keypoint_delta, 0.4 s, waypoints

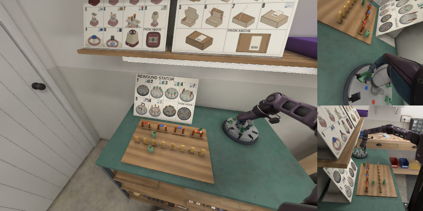R 459 467 368, 22 96 -17, -78 28 56, 5, tips 12 27 104, 13 53 105, 6 37 56, -8 35 50, -18 34 45. Base. Head -7 39. Camera 1418, 0 63 77, 100 0 0

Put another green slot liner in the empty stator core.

R498509502495502502503499496t501505499i501495499m500500500r500500500l500500500 B500500500 E501501
